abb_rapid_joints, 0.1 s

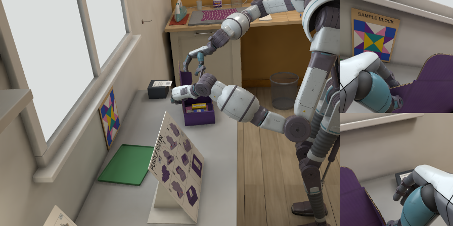R joints 73 57 -81 118 25 -55 120, 693 -146 1007, 28 56 -78, 88 -47 -3, 46, tips 21 25 153, 29 91 155, 5 91 154. L joints 28 24 -8 108 44 -65 43, 714 165 997, 13 -69 -71, -98 -19 0, 0, tips 22 -48 153, 31 -65 155, 6 -67 154. Torso joints 550. Base. Camera 397 1988 1941, 18 -86 -48, -98 -14 -11
T_ROB_R: MoveAbsJ [72.7,57.2,-81.1,117.8,24.6,-54.5,119.7], vmax, fine, tool0;
T_ROB_R: g_MoveTo 46.0;
T_ROB_R: Set_thumb [21.3,24.8,152.9];
T_ROB_R: Set_index [29.4,91.5,154.7];
T_ROB_R: Set_middle [5.3,90.8,154.1];
T_ROB_L: MoveAbsJ [27.6,24.4,-7.5,107.8,44.3,-65.4,43.2], vmax, fine, tool0;
T_ROB_L: g_MoveTo 0.0;
T_ROB_L: Set_thumb [21.6,-47.8,152.8];
T_ROB_L: Set_index [30.5,-65.4,155.0];
T_ROB_L: Set_middle [5.6,-67.2,153.9];
Set_torso [550.0];
Set_base [0.0,0.0,0.0];

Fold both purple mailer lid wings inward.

T_ROB_R: MoveAbsJ [79.1,58.2,-86.1,109.1,41.9,-38.4,97.5], vmax, fine, tool0;
T_ROB_R: Set_thumb [21.4,24.8,152.9];
T_ROB_R: Set_index [29.3,91.3,154.7];
T_ROB_L: MoveAbsJ [27.4,24.4,-7.5,107.6,44.4,-65.3,43.1], vmax, fine, tool0;
T_ROB_L: Set_thumb [26.9,-61.3,148.5];
T_ROB_L: Set_index [29.5,-53.8,150.3];
T_ROB_L: Set_middle [6.1,-63.4,151.4];
Set_torso [551.1];
Set_base [0.0,-0.1,0.0];
